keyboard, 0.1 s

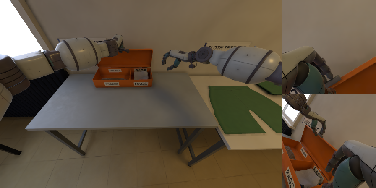R 186 375 671, -36 86 36, -61 -51 61, 30, tips 21 33 154, 30 83 155, 6 83 155. L -161 319 843, 0 75 66, 1 66 -75, 25, tips 21 -35 153, 30 -81 155, 6 -79 154. Base. Head 0 45. Camera 1447, 0 71 71, 100 0 0

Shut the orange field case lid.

L> x2
